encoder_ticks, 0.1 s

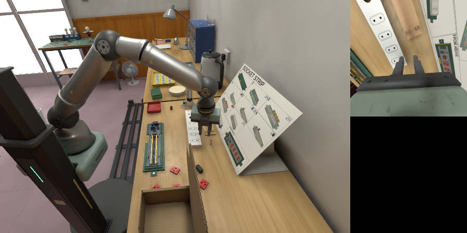R joints 76 40 -17 81 17 62 -92, 85 -599 63, 7 0 -100, -10 -99 -1, 26. Torso joints 367. Base. Camera -508 -584 575, 80 15 -58, 14 -99 -6
2915,2500,1852,2967,2242,2751,1000,26,367,0,0,2048

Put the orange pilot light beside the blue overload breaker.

2909,2551,1834,2887,2222,2781,1042,26,367,0,0,2048
